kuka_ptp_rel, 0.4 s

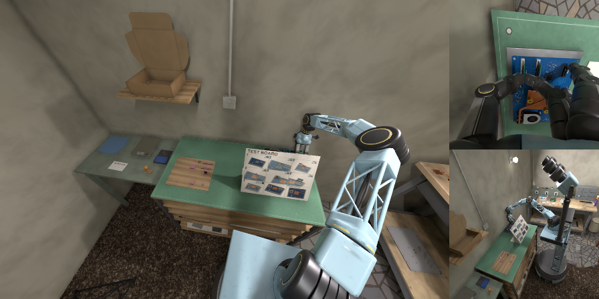R joints 29 72 46 65 -50 64 -169, 895 -112 890, -4 0 -100, -99 -11 4, 0, tips 0 -11 175, 30 94 177, 0 7 177, -30 95 176. Torso joints 591. Base. Head 15 48. Camera 16 224 1741, 65 17 -74, 26 -97 0

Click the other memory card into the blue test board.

PTP_REL {A1 -0.26, A2 0.43, A3 -0.15, A4 -0.47, A5 -0.06, A6 -0.11, A7 -0.07}
GRIP(0.2)
